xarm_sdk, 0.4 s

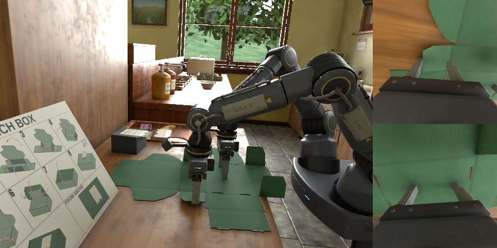R 478 40 15, 0 0 -100, 0 -100 0, 91. L 576 229 27, 0 -7 -100, 0 -100 7, 63. Base. Camera 604 945 419, 1 -97 -26, -100 -3 5
right.set_servo_cartesian([477.9, 40.1, 14.8, -180.0, 0.1, 0.2])
right.set_gripper_position(707)
left.set_servo_cartesian([576.2, 228.8, 27.3, 176.0, -0.1, -0.1])
left.set_gripper_position(484)
base.move(0.0, 0.0, 0.0)

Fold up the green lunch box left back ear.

right.set_servo_cartesian([478.3, 39.4, 4.3, -179.8, 0.1, 0.2])
left.set_servo_cartesian([576.2, 211.6, 62.4, 172.4, 0.0, 0.0])
left.set_gripper_position(479)
base.move(0.1, -0.1, 0.0)
